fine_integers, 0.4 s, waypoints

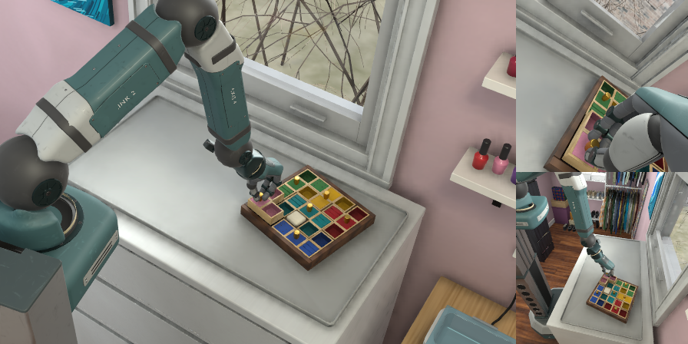R 524 -231 76, -1 6 -100, 85 -53 -4, 4, tips 16 37 124, 24 59 126, 7 52 124. Base. Camera -573 -545 1222, 70 21 -69, 34 -94 6
52379,-23126,7637,-26995,-14879,-318,387,1561,3671,12383,2360,5865,12570,651,5249,12370,0,0,0

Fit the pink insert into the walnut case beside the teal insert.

52389,-23124,6743,-26939,-14731,-254,0,1669,4408,12150,2204,5075,12305,647,5139,12318,14,0,-1
